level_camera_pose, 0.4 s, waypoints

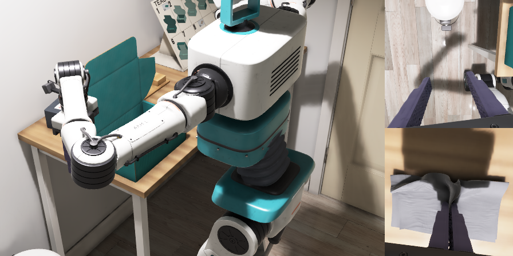R 117 1093 1939, 0 100 0, 83 0 -55, 3. L -288 908 1157, 0 100 0, 45 1 89, 64. Base. Camera 1106, 0 57 82, 100 0 0
R529773735500600500583500445003 L428727539500600500545501589064 B500500500

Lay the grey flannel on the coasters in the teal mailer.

R530772735500600500583500445000 L428727539500600499545501589064
